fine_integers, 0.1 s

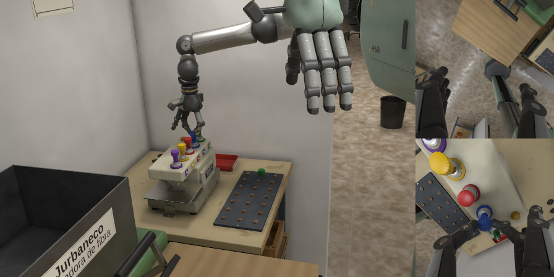R 537 -587 237, 1 -1 -100, 56 -83 2, 20, tips 0 -20 144, 23 86 142, 0 18 146, -23 78 145. L 443 300 623, 0 0 -100, 0 -100 0, 126, tips 0 76 145, 23 -74 147, 0 -74 147, -23 -74 147. Base. Camera 678 895 803, -12 -92 -37, -99 16 -7
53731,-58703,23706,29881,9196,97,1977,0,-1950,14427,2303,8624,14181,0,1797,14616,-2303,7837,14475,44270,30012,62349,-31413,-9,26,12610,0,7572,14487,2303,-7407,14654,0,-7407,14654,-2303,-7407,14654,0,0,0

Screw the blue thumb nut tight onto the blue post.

53622,-58619,23558,30968,3996,-3,564,0,-1647,14326,2303,8725,14131,0,1151,14416,-2303,7845,14468,44246,30039,62366,-31423,-10,7,12610,0,7572,14487,2303,-7407,14654,0,-7407,14654,-2303,-7407,14654,-5,8,1
